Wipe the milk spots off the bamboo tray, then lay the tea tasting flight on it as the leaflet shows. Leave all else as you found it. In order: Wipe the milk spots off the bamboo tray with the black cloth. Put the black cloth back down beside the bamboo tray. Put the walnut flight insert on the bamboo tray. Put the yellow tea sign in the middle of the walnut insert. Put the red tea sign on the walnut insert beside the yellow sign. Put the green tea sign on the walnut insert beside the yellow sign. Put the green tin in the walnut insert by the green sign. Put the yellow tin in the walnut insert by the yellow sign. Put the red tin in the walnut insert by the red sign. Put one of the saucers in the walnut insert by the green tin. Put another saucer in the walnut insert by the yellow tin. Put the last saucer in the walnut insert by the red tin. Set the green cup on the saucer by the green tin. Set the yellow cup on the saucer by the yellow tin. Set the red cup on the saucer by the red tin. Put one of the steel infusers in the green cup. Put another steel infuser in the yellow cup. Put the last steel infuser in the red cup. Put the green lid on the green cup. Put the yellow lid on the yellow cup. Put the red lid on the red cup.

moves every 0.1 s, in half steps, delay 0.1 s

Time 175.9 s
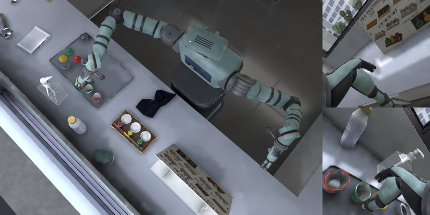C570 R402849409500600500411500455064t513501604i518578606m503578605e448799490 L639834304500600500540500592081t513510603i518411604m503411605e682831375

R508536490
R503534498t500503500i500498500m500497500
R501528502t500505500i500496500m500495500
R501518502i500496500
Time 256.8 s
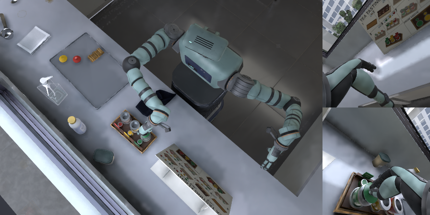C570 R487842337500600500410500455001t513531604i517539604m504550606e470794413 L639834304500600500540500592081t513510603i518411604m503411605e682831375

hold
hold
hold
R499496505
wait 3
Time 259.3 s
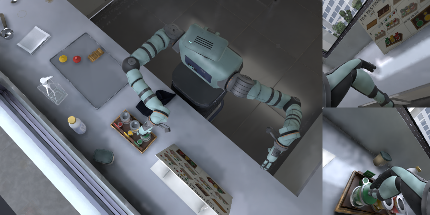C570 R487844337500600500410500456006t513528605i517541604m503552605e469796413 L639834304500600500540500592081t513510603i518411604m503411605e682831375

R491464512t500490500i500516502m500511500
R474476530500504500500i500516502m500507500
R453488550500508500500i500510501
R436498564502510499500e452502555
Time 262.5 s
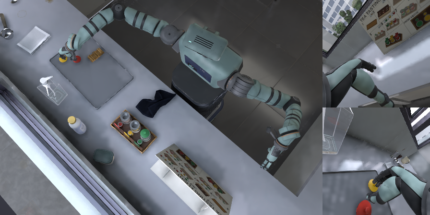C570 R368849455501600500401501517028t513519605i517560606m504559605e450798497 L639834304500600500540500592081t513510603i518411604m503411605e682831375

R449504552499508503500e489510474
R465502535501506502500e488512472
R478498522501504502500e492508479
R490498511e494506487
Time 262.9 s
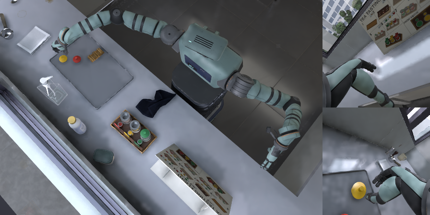C570 R357851465501600500403501522028t513519605i517560606m504559605e448801491 L638834304500600500540500592081t513510603i518411604m503411605e682831375

hold
hold
hold
hold
hold
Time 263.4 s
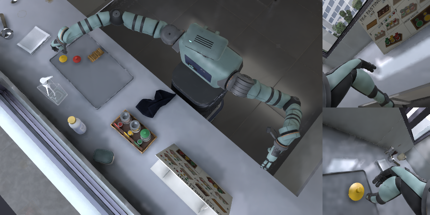C570 R356850466500600500403500523028t513519605i517560606m504559605e448801490 L639834304500600500540500592081t513510603i518411604m503411605e682831375

hold
R505498497
hold
R503496501
hold
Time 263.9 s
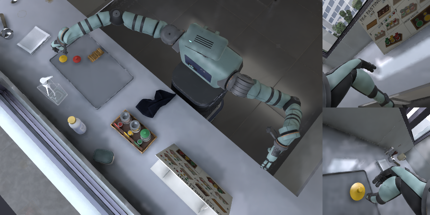C570 R357851465500600500403500523028t513519605i517560606m504559605e448801490 L639834304500600500540500592081t513510603i518411604m503411605e682831375

hold
R499512491
R495526484
R495538484
R497542488t500503500i500496500m500497500
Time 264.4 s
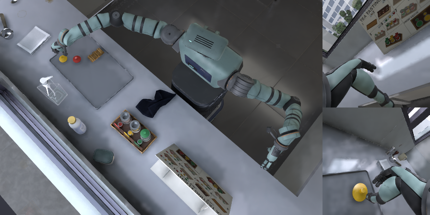C570 R356853464500600500403500523028t513519605i517560606m504559605e447803488 L639833304500600500540500592081t513510603i518411604m503411605e682831375

R499536494i500498500m500499500
R502526499t500507499i500495499m500498500
R503512501t499503500i500497500m500497500
Rt500504499i500496499m500498500
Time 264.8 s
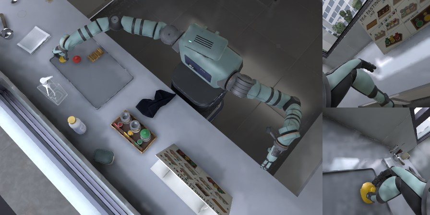C570 R355862462501600500403501523023t513521605i517557606m504558605e446807486 L638834304500600500540500592081t513510603i518411604m503411605e682831375

Rt499500500i500499500
Rt500503499i500498499m500499499
Rt500507498i500496499m500498499
Rt501512497i500493498m500496499
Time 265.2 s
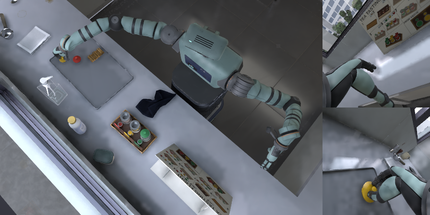C570 R356863462500600500403500523017t513525604i517554605m504556605e446807486 L639834304500600500540500592081t513510603i518411604m503411605e682831375

Rt501511497
Rt501506498
Rt500503499
Ri500496499
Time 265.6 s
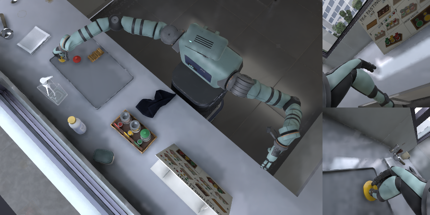C570 R356863461500600500403500523008t513531603i518550604m504553604e446807486 L639834304500600500540500592081t513510603i518411604m503411605e682831375

hold
Rt501504499
hold
Rm500498500
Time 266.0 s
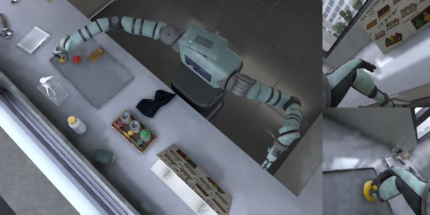C570 R356863461500600500403500523008t513530603i518550604m504553604e446807486 L639834304500600500540500592081t513510603i518411604m503411605e682831375

R501494502
R503480501t501505499
R509466495m500498499
R527454479498498501500
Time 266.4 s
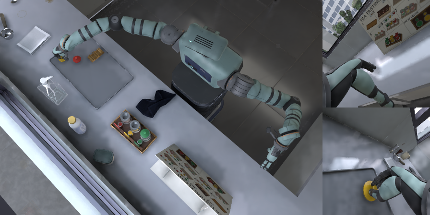C570 R355861461500600500403500523008t513530603i518550604m504552605e446807486 L638834304500600500540500592081t513510603i518411604m503411605e682831375

R546452460498494501500t500506498i499496499
R561462447500492500500m500498499
R571474436500492500500t500507498i499495499m500497499
R575482431500490500500t501508497i500494498
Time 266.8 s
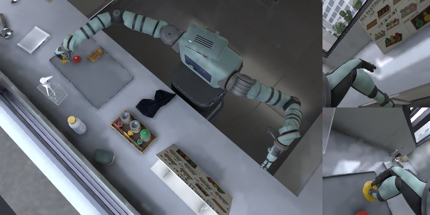C570 R364853453499600500402500519007t513531603i517550604m504552605e448801492 L639833304500600500540500592081t513510603i518411604m503411605e682831375

R576486428499490498500t501509497m500496499
R576486428501490497500i500494498
R577486430501490497500
R577486430499490498500t501509497e498490485
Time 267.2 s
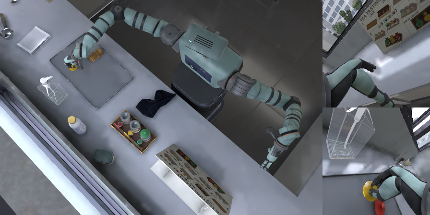C570 R380850438499600500401499512006t513531603i518549604m503552605e450797495 L639834304500600500540500592081t513510603i518411604m503411605e682831375

R576484428499490498500m500496498e495492480
R576484428499490498500e492494472
R576486428499490498500
R577486430499490498500
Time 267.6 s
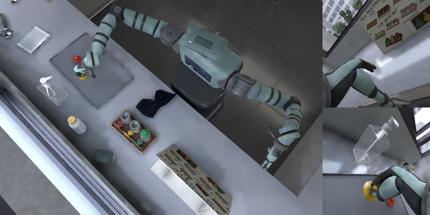C570 R397847422499600500400499505006t513531603i518549604m503552605e449796491 L639834304500600500540500592081t513510603i518411604m503411605e682831375

R575486431499492498500
R575486431500492500500
R575486431502490499500t500507498i499495499
R574484429501490497500t500505498i500497499m501497499
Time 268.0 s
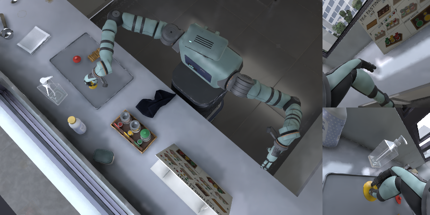C570 R411845409499600499400499499006t513531603i518548604m503551604e447795482 L639834304500600500540500592081t513510603i518411604m503411605e682831375

R575484431499490498500
R573486432500490500500t500506498i500496498
R573486432500490500500t500508498
R573486432500490500500t501510497i499495498m500496498
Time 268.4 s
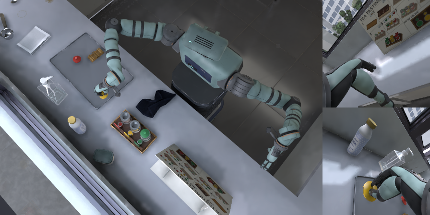C570 R429842391500600500400500491007t513531603i518548604m504552605e445795468 L639834304500600500540500592081t513510603i518411604m503411605e682831375

R575486431500490500500
R573486432499490498500i499494498
R574486434497490499500
R574484434498490501500
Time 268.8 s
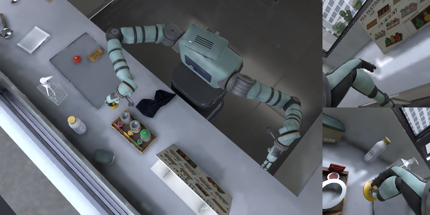C570 R445840375500600500401500483006t513531603i517548604m504552604e448792452 L639834304500600500540500592081t513510603i518411604m503411605e682831375

R573484432500490500500
R573486432499490498500
R571490436497492499500
R559502448498492501500
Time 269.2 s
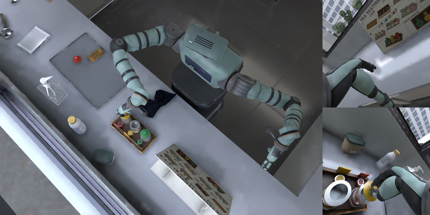C570 R462837360500600500403500476006t513531603i517548604m504552604e455789434 L639834304500600500540500592081t513510603i518411604m503411605e682831375

R546514460
R526520477499496498500
R509520492
R503512501
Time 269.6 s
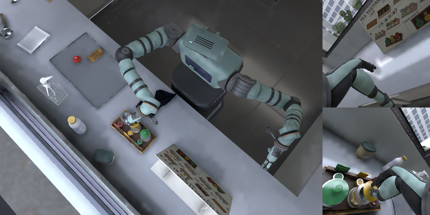C570 R472839350499600500404499472006t513531603i517548604m504552604e461791424 L639834304500600500540500592081t513510603i518411604m503411605e682831375

R500500504498500501500
hold
hold
hold
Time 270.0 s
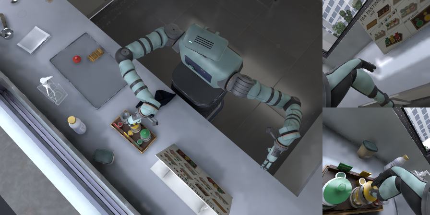C570 R473842350499600500404499472006t513531603i517548604m504552604e461792423 L639834304500600500540500592081t513510603i518411604m503411605e682831375

hold
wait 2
R499496505
hold
R498498504
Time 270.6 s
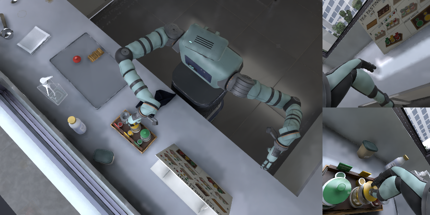C570 R472842350499600500404499472006t513531603i517548604m504552604e461792424 L639834304500600500540500592081t513510603i518411604m503411605e682831375

R499498503
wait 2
R502500503
R503504505
R502506503
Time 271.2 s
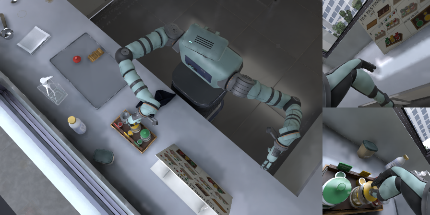C570 R472842350499600500404499472006t513531603i517548604m504552604e461792424 L639834304500600500540500592081t513510603i518411604m503411605e682831375

R502506503
R502508503
R499508503
R499508503
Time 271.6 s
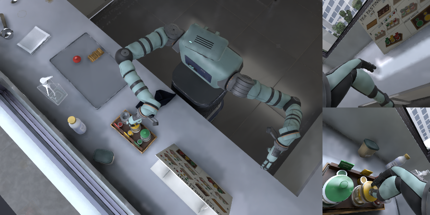C570 R473845350499600500404499472006t513531603i517548604m504552604e461793423 L639834304500600500540500592081t513510603i518411604m503411605e682831375

R499506503
hold
Rt500508497i500496499m500497499
Rt500507498i500497499
Rt500506498i500498499
Rt500503500i500499500m500499500
R499496503t501500500i499500500m501500500
Rt500499500i500501500m500501500
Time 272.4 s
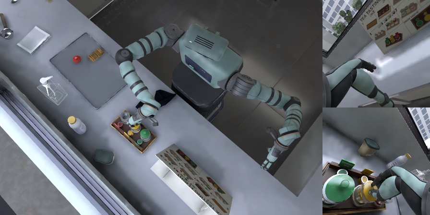C570 R473846350499600500404499472007t513530604i517549605m503552605e460794423 L639834304500600500540500592081t513510603i518411604m503411605e682831375

R499496503t500499500i500501500m500502500
R500486504t500498500i500502500m500502500
R502474503t500497500i500504500m500504500
R499466505t500491500i500509500m500508500
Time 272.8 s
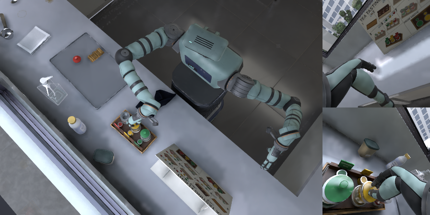C570 R473845350499600500404499472011t513529604i517550605m504554605e461793423 L639834304500600500540500592081t513510603i518411604m503411605e682831375

R496464509t500491500m500506500
R482470525t500492501i500507501
R461486547e468502547
R444498566e458512565
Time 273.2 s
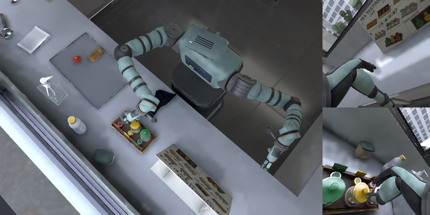C570 R470838354499600499404499472028t513519604i517559605m504560605e459789427 L639834304500600500540500592081t513510603i518411604m503411605e682831375

R434504580t500501500i501500500m500499501
R431504584t500501500
R432506585
R432506585
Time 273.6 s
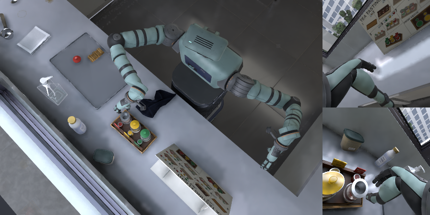C570 R456839370499600499404499471028t513519605i518560605m504560606e450791444 L639834304500600500540500592081t513510603i518411604m503411605e682831375

R431506584
R431506584
R431506584
R431508584
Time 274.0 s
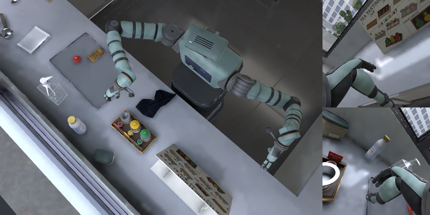C570 R442841386499600499404499472028t513519605i518560605m504559606e446794466 L639834304500600500540500592081t513510603i518411604m503411605e682831375

R431506584
R431506584
R431506584
R431506584
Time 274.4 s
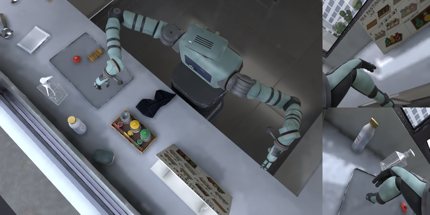C570 R425844407500600499404499472028t513519605i518560605m504559606e448794487 L639834304500600500540500592081t513510603i518411604m503411605e682831375

R431506584500500500500
R431506584
R432506585
R432506585
